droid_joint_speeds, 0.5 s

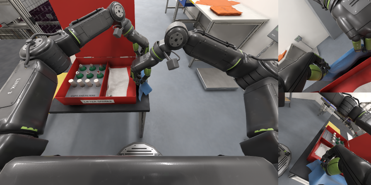R joints 82 33 -71 109 98 -70 -15, 397 -7 123, -1 0 -100, 2 100 0, 0, tips 16 43 122, 23 55 125, 4 55 125, -12 50 121, -28 52 109. L joints 92 14 -82 56 115 -73 -51, 568 -9 124, 0 0 -100, 1 100 0, 0, tips 16 -47 123, 28 -52 126, 4 -54 125, -13 -48 122, -27 -50 109. Torso joints 364. Base. Head 0 55. Camera 96 -1 471, 57 0 -82, 0 -100 0

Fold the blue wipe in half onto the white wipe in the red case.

[0.01, -0.22, -0.12, -0.11, -0.13, 0.10, 0.10, 1.00, 0.000, 0.000, 0.000, 0.000, 0.000, 0.000, 0.000, 0.000, 0.000, 0.000, 0.000, 0.000, 0.000, 0.000, 0.000, -0.06, 0.20, 0.01, 0.12, 0.01, -0.01, -0.09, 1.00, 0.000, 0.000, 0.000, 0.000, 0.000, 0.000, 0.000, 0.000, 0.000, 0.000, 0.000, 0.000, 0.000, 0.000, 0.000, 0.000, 0.000, 0.000, 0.000, 0.00, 0.00]
